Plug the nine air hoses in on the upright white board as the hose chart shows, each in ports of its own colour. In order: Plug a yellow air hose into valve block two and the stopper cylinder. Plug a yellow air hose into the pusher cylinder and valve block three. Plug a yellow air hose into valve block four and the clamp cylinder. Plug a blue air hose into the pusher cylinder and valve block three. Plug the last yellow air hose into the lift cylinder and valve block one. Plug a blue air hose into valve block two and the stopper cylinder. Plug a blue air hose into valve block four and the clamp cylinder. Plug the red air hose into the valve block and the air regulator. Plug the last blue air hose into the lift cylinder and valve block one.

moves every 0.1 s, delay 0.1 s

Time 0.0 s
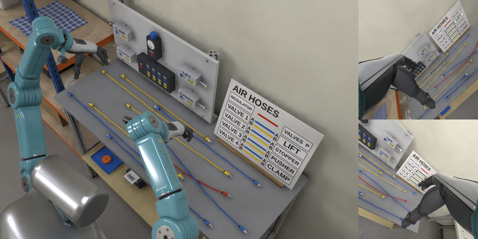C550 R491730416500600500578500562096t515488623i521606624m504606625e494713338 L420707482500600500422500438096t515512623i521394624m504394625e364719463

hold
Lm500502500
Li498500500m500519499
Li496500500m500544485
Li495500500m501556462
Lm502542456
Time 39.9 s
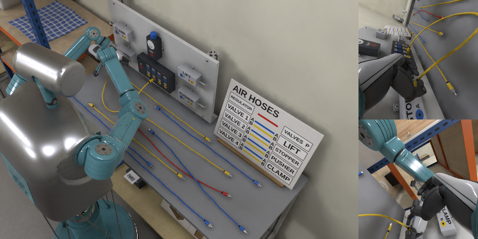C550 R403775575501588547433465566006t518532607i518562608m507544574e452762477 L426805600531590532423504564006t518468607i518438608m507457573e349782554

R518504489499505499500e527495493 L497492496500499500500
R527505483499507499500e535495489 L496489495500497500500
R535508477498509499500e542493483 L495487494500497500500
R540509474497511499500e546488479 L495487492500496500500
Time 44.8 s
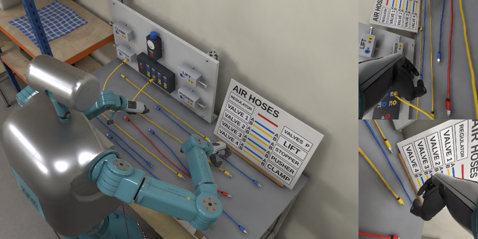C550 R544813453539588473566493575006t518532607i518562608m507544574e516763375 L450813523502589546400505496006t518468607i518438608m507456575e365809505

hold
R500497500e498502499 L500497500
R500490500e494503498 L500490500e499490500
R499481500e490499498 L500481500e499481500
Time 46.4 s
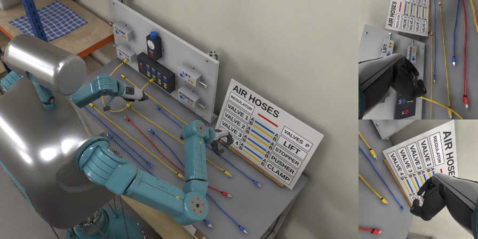C550 R544791452539588473566494575006t518532607i518562608m507544574e504758375 L450791523502589546400505496006t518468607i518438608m507456575e363785505

hold
R500502501 L500501500500498500500
R500506501 L500503500500496500500
R500511501 L500506500500493500500
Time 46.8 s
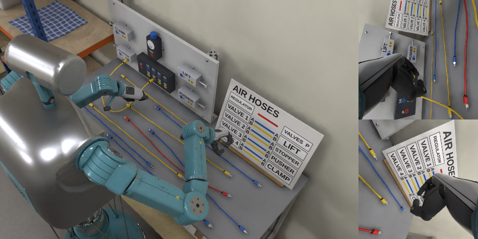C550 R544791453539588473566493575006t518532607i518562608m507544574e505758375 L450791523502589546400505494006t518468607i518438608m507456575e364785504

R500514500 L500509500500489500500
R499519500 L500511500501486499500
R499522501 L500513500501485499500
R500523501 L500514500501484500500e506503491
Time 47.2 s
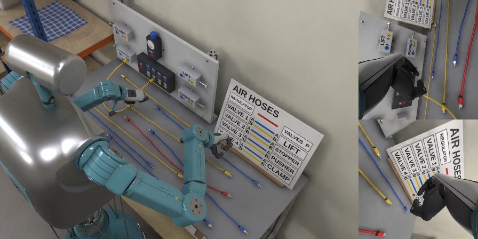C550 R543798453539588473566494574006t518532607i518562608m507544574e503760375 L449795523494588546403505478006t518468607i518438608m507456575e365787500

R500523501 L500514500500484500500e507500499
R500523501 L500513501501484499500e508498503
R500523501 L500513501501484499500e508498502
R500523501 L500513500500484500500e510499496
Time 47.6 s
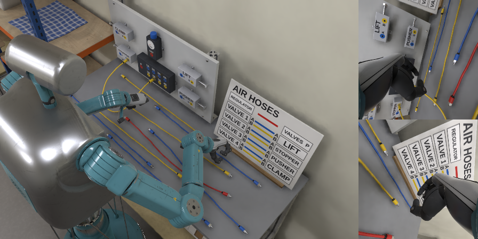C550 R544808453539588473566493574006t518532607i518562608m507544574e501764375 L449801523484588545411506456006t518468607i518438608m507456575e368787498

R501523501 L500513500500484500500
R503523500 L500512500500486500500
R505523499 L500511500500488500500
R505521499 L500508501501490500500
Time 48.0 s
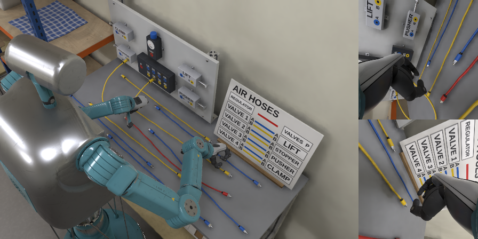C550 R544818453539588473566494574006t518532607i518562608m507544574e498766377 L448806523475588540423506437006t518468607i518438608m507456575e372787495

R506517499 L500506501501493499500
R505512499 L500504500500496499500
R503508499 L500503500500497500500
R501504499
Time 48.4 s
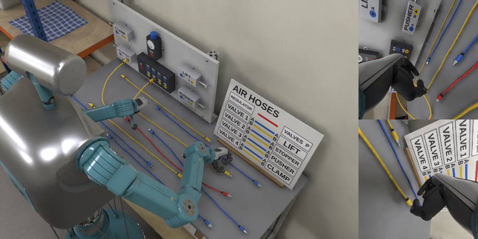C550 R547825453539588473566494574006t518532607i518562608m507544574e497768378 L448809523472588538429507430006t518468607i518438608m507456575e374788492

hold
R500500500
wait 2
R500503500
R500507500500499499500
R500512500
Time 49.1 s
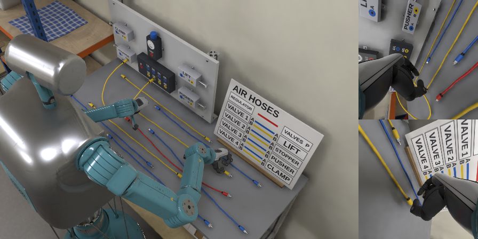C550 R547826453539588473566493575006t518532607i518562608m507544574e496769378 L448809523471588538430507429006t518468607i518438608m507456575e375788492

R501515500501499500500
R501515500
R500513500
R500510500
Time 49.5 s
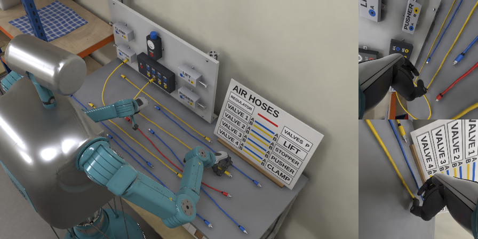C550 R547831453540588474565492575006t518532607i518562608m507544574e495770379 L448809523471588538430507429006t518468607i518438608m507456575e375788492

R500506500
R500503500
hold
hold
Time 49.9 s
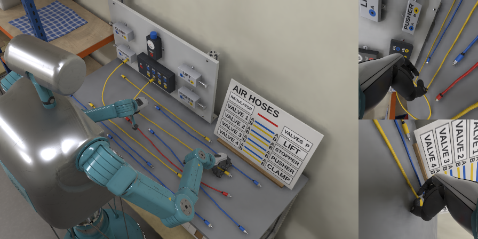C550 R547834453540588475565492575005t517533606i518562608m507544574e494771379 L448809523471588538430507429006t518468607i518438608m507456575e375788492

Rt501502500i500497500
Rt501505500i501495500
Ri501495500
Ri501495500
Ri500495500
Rt500497500i500495500
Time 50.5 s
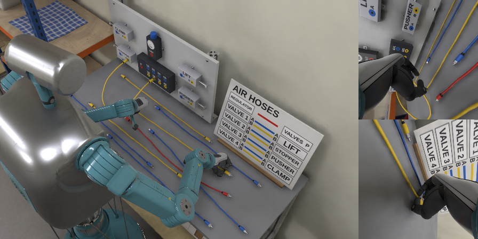C550 R547834453540588475565492575000t517537606i519557608m507544574e494771379 L448809523471588538430507429006t518468607i518438608m507456575e375788492

Rt501500499i501496498
Rt501506497i501493496m500500497
Rt501510495i502491494
R500500499m500500497
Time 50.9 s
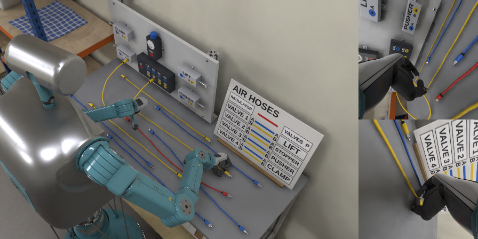C550 R547834453540588475565492575000t518536606i519555607m507544573e494771380 L448809523471588538430507429006t518468607i518438608m507456575e375788492

R500497499m500500497
R500493500t501509496m500500497
R500489500t501506498i501494497m500500497
R500485500t500503499i500496498m500500497e507493496
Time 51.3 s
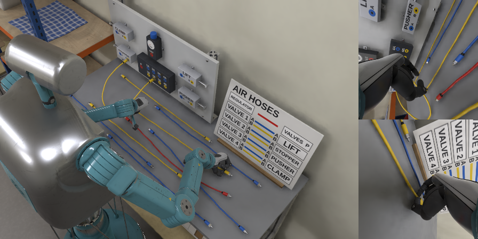C550 R547833453540588475565492575000t518537605i520554607m507544569e494771379 L448809523471588538430507429006t518468607i518438608m507456575e375788492

R500484500m500500497
R501487500t500504498i500495498m500500497
R500491500m500500497
hold
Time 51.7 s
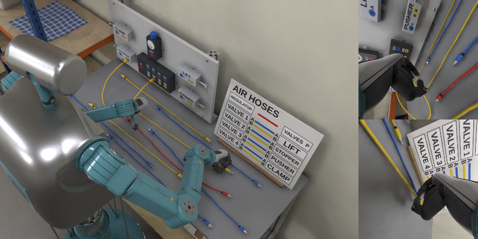C550 R547827453540588475565492575000t517537606i519554608m507544566e497769377 L448809523471588538430507429006t518468607i518438608m507456575e375788492

hold
Rm500501499
hold
hold
R502496497499500499500 L502501502
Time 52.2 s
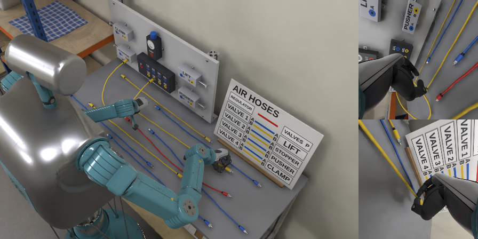C550 R547826453540588474565492575000t517537606i519554608m507545563e497768377 L448809523471588538430507429006t518468607i518438608m507456575e375788492

R504492492498500498500 L504501504
R508487486497501497500 L507502507
R510483480495502496500 L510503510
R513477475494503494500 L513505514
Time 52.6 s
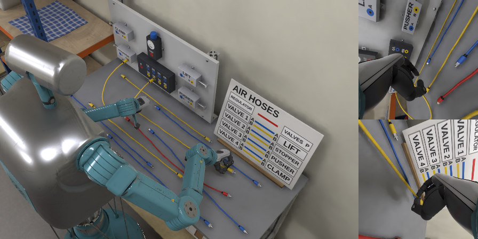C550 R550821449543586471566493575000t517537606i519554608m507545563e498767375 L450810525471588538430507429006t518468607i518438608m507456575e376787493

R514475472493503494500 L514506515
R514476474494503494500 L512509513
R513479478495502495500 L510512510499500500500
R510484483496502496500 L506516506
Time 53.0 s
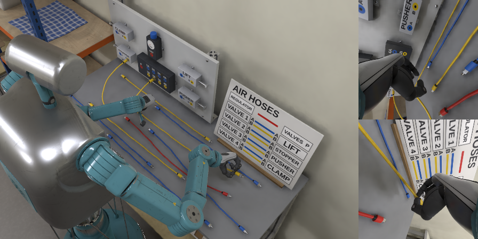C550 R556811437549579462568493573000t517537606i519554608m507545563e500761368 L456813531471588537430507429006t518468607i518438608m507456575e381785494

R507489488497501497500 L502516502
R504494493498501498500 L500513500
R502497496 L499509499
L499505499
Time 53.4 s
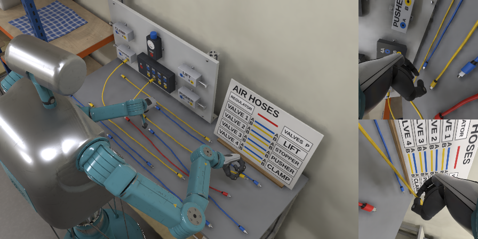C550 R558807433551575458569493572000t517537606i519554608m507545563e501758365 L457819532471588537430506429006t518468607i518438608m507456575e381785494

hold
L500501500
hold
hold
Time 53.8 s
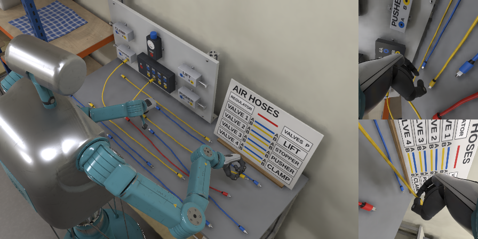C550 R558807432551575458569493572000t517537606i519554608m507545563e501758365 L457820532471588537430506429006t518468607i518438608m507456575e381786494

L500503500
L500508500501499500500
L500515499
L499519499
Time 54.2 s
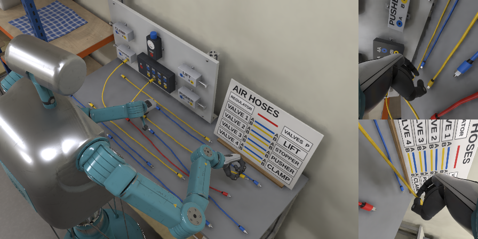C550 R558807432551575458569493572000t517537606i519554608m507545563e501758365 L457822532470588537430507429006t518468607i518438608m507456575e381786493

L499521499500499500500
L500520499
L500517500
L500514500e499499502
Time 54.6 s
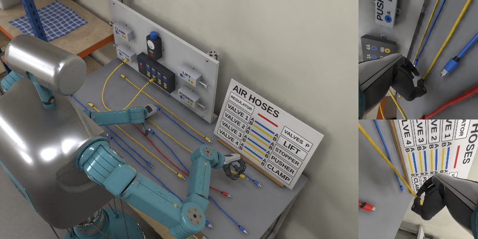C550 R558807432551575458569493572000t517537606i519554608m507545563e501758365 L457831531470588537431507428006t518468607i518438608m507456575e381786492

L500511500
L500506501
R500500500 L499505500
Lt501500501
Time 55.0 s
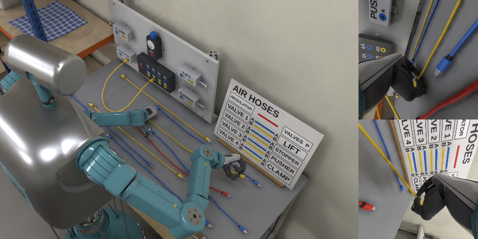C550 R558807432551575458569493572000t517537606i519554608m507545563e501758365 L457834531470588537431507428006t516468606i518438608m507456575e381786492

Lt502499501
L499504501
hold
Lt502496501i501505500
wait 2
Lt501498500i500505500
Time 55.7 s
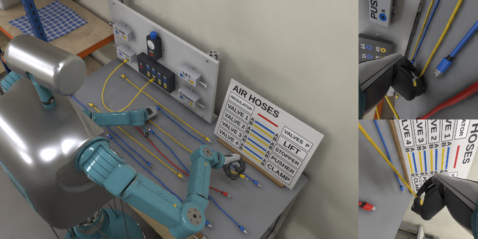C550 R558807432551575458569493572000t517537606i519554608m507545563e501758365 L457834532470588537431507428001t517465606i519442608m507456575e381786492

Lt501498500
Li500505500
Lt501498501
Lt501497500i501504500
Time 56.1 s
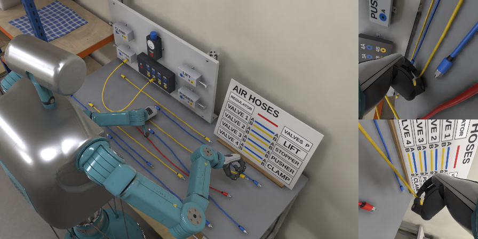C550 R558807432551575458569493572000t517537606i519554608m507545563e501758365 L457834532471588537431508428000t517464606i519445608m507456575e381786492

Lt501501500i501505500
Lt501500499i500502499
Lt501495497i501506497m500500498
Lt501491495i501508495m500500497
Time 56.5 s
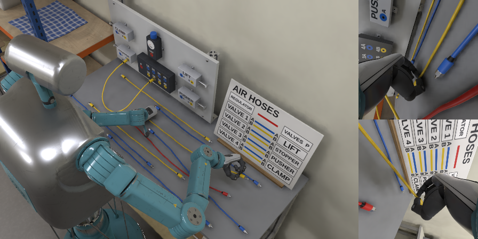C550 R558807432551575458569493572000t517537606i519554608m507545563e501758365 L457834532471588537431508428000t517464606i519446607m507456575e381786492

L497503499t502489495i502510495
L497501499m500500497
L498497499m500500497
L499493500m500500497
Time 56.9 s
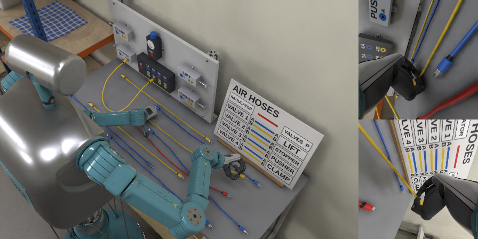C550 R558807432551575458569493572000t517537606i519554608m507545563e501758365 L457834532470588537431507428000t517462605i519447607m507456571e381786492

L500488501t501492496i501507496m500500497
L500484500t501495498i501505498m500500497
L500485500t501496498i501504498m500500497
L500489500m500500497
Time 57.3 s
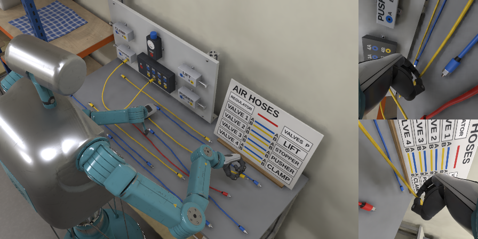C550 R558807432551575458569493572000t517537606i519554608m507545563e501758365 L457828531470588537431507428000t517463606i519447608m507456567e381786493

L500493500m500500497
Lt501495498
Lm500499498
hold
hold
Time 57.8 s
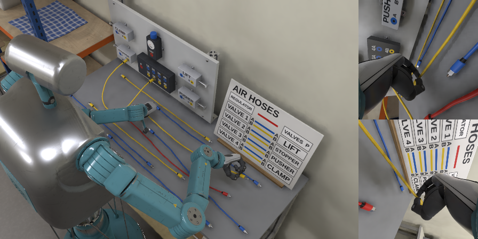C550 R558807432551575458569493572000t517537606i519554608m507545563e501758365 L456826532470588537431507428000t517463606i519447608m507456563e381786493

R497497504500498500500 L498496498500501500500
R493493509500495501500 L496490496500503501500
R487488516501492502500 L494481494500506502500
R482483522502489502500 L493473494500508502500
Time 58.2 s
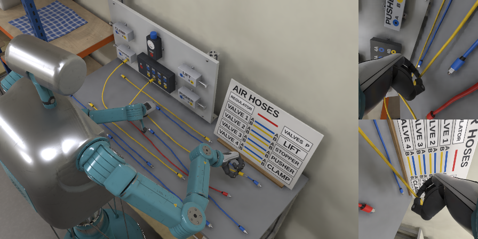C550 R556805435552576461565494575000t517537606i519554608m507545563e502758365 L455823530470588538429506430000t517463606i519447608m507455563e379786493

R478479527503486503500e506491500 L493466496500511503500
R475477531503483504500 L495461498500513505500t501494497i501505497
R474478532503482504500t501505498i501495497 L499459503499515506500t501493497i501506496e500493521
R475482532503483503500 L502461507499517506500i501507496e503490524
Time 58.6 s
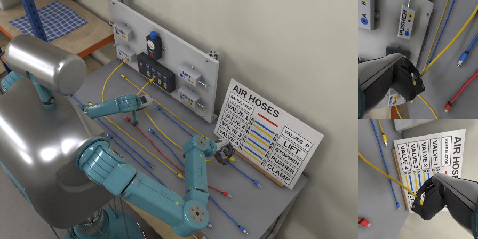C550 R547796448556580476548493588000t517537606i519554608m507545563e504755365 L453808529473586543418502443000t517463606i519447608m507455563e376786497

R475487532503483503500 L503466509499517506500t501491496i501508495e504489524
R474491533504483504500i500495497 L504471510500517506500t502490495i502509494
R474494533504483504500 L504478510500517505500t502491496i502508495
R475497532503483504500 L504485510499518505500t502493497i502507496
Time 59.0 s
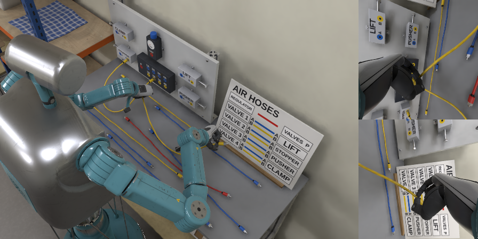C550 R536791462556583494525490596000t518537606i519554608m507545563e505754368 L455794533478584549406495466000t517462606i519447608m507455563e377781507

R475499532503483504500 L504491510499518506500t502492496i502508495
R475500532503483504500 L504494510499517505500t500493497i499507496
R474500533503482504500 L503498510499517505500t500496498i498504498m500500501
R475499532504482503500 L504499510499517505500t500497498m500501503
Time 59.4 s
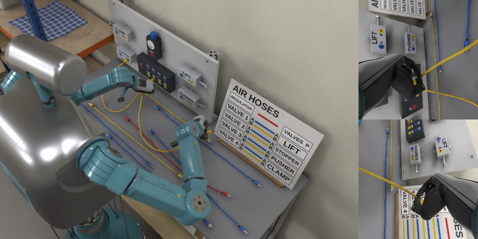C550 R525790476550586510501487599000t517537606i519554608m507545563e506756375 L457790537484583553401487492000t518462606i520447608m507455563e377777514

R475499532504483503500 L504500510500517506500t501496498
R475500532503483504500t501506498i501494497 L504500510500518506500i501505497m500500501
R475501533503483504500t501505498i501495497 L503501510499518505500t501494498i501506497
R475502533503483504500 L503503510499517505500m500499498
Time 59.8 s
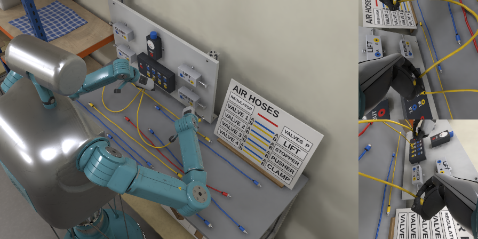C550 R514790491541587526476482596000t517537606i519554608m507545563e507757383 L458790542491582556404478517000t517463606i519447608m507456565e375773520

R475505532503483504500 L504507510499517505500t501493497i501507496
R477508531504483504500 L504512509499517505500
R480513529503484503500t501506497i501494497 L503517510499516505500t502492496i502508495
R484516527503485503500t501507497i501493496 L503521511500515505500t502491495
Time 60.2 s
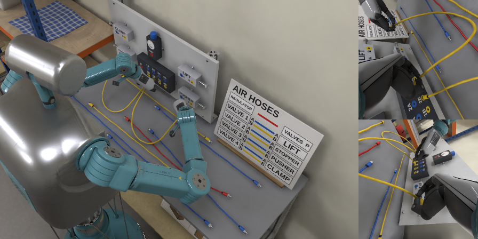C550 R503793505528588539455476586000t517537606i519554608m507545563e507757394 L460794546499583556413471541000t517462607i519447609m507455564e375769525

R491518523502488503500t501508496i502492495 L504522513500513504500i502509494
R498519519502490502500t501509496i502491495 L504521514499511503500
R502517514502492501500t501510495i502490494 L504518513499508502500t500495497i499506496m500500501
R503514511502494501500t501509496i501491495 L503514511500506502500t500496498i499504497m500501502
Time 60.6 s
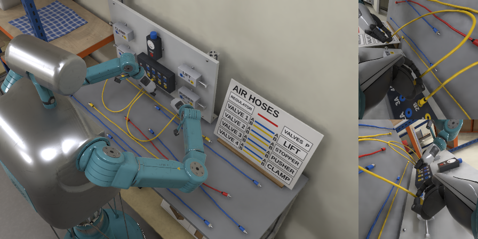C550 R499801515518587546442472576000t518537606i520554608m507545563e505756404 L462803551505583555424467556000t518462606i520447608m507455564e375767527

R503510507501496501500t501508496i500492495 L502510508500504501500m500501503
R502507504500497501500t500507496i499493496e497501508 L501507505500503501500t501495498i501505497m500500501
R501504502t500506497i498494497e499499504 L501503503m500499499
Rt500505497i500495497
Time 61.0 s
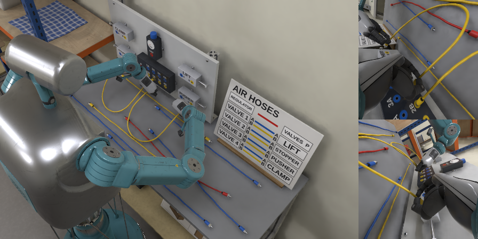C550 R500805518514587547438471573000t518537607i519554608m507545563e503758409 L463807555506583555428465560000t517462606i519447608m507456566e377766527

Lm500500498
hold
hold
R501501502 L501501500
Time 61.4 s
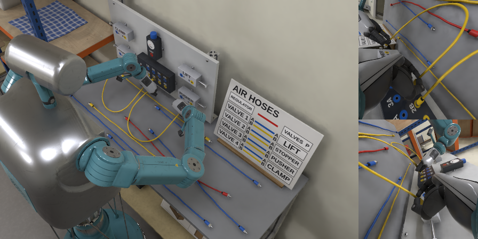C550 R500805518514587547438471573000t517537606i519554608m507545563e503758409 L463807555506583555428466560000t517462606i519447608m507455564e377766527

R502503504 L501501501m500499499
R502505507 L502501503
R503507509 L503501504
R503505509 L504501504
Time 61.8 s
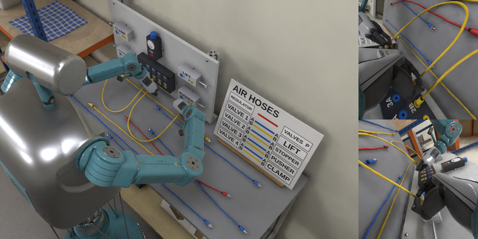C550 R501807520514587547438471573000t517537606i519554608m507545563e502758411 L464808556506583555428465560000t517462606i519447608m507455563e378766527

R504503507 L505501505
R504501505 L504501504
R504500503 L504500504
R502499502
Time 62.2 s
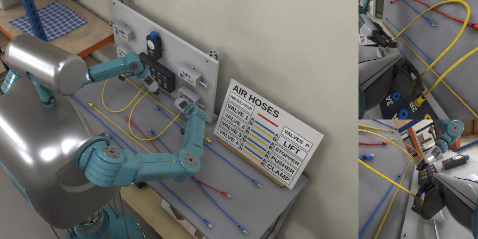C550 R503808522514587547438471573000t517537606i519554608m507545563e500759415 L465808557506583555428465560000t517462606i519447608m507455563e380765527

R502498500 L502499502
R503495499t501506497i501494496 L502498502t501494497i501507496
R504494498t501507497i501493496 L503497502
R505493498t501508496i501492495 L503497502t501493497
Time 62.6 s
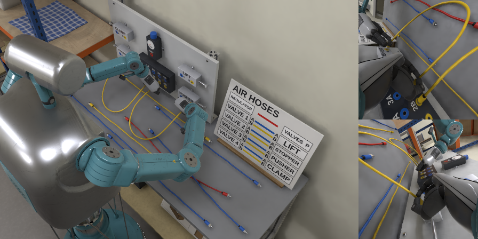C550 R503807522514587547438471572000t518537606i519554608m507545563e500758415 L466808558506583555428465560000t517462606i519447608m507455563e381764527

R507493499t501509496i501491495 L503498503t502492496i502508495
R508494502t501510495i502490494 L505498505t502491496i502509495
R509496504t501511494i502489493 L506498507t502490495i502510494
R511497506 L507498508t501489495i500510494
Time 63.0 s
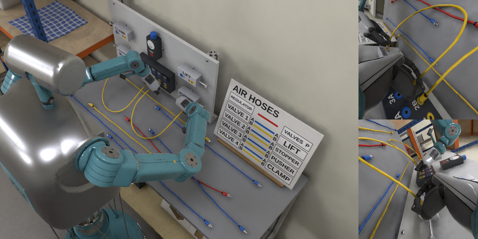C550 R504805521514587547438471572000t517537606i519554609m507545563e501758415 L467807558506583555428465560000t518462606i521447608m507455563e382764527

R512498507 L508499509
R511498507 L508499510
R510498508 L507499510
R509498507501501499500
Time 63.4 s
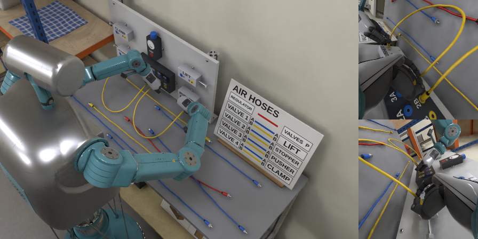C550 R506805522514587547437471572000t518537606i521554609m507545563e500757416 L468807560506583555428465560000t518462606i521447608m507455563e384762527

R505499504 L505499505
R503499502 L502500502
R500499500 L500500499
R498499498 L498500498
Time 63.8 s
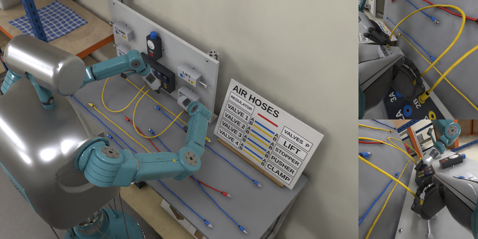C550 R506805522515587547438471572000t518537606i521554609m507545563e500757416 L468807559506583555428466560000t518462606i521447608m507455563e383763527

R496499497 L498500497
L498501497t501491495i500509494
Rt501510495i500490493 Lt501492496i500508495
Rt501511495i500489493 Lt501491495i500509494
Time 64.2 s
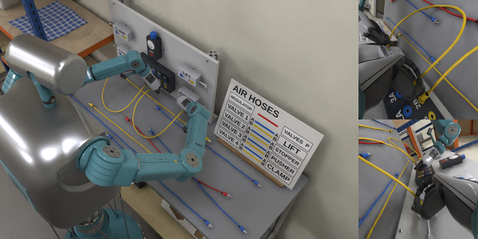C550 R505804522515587548438471573000t518537606i521554609m507545563e501757414 L467807559506583555428466560000t518462607i522447609m507455563e382764527

Rt501511494 Lt501490494i499510493
L499500498t502489494
hold
Rt502511494
Rt502507496i502493494m500500502 Lt501493496i501506495m499501503
Rt501500499i500501497m500500504 Lt501500499i500498498m499502507
Rt500496500i499507499m500497509 Lt501505500i499492499m499500508
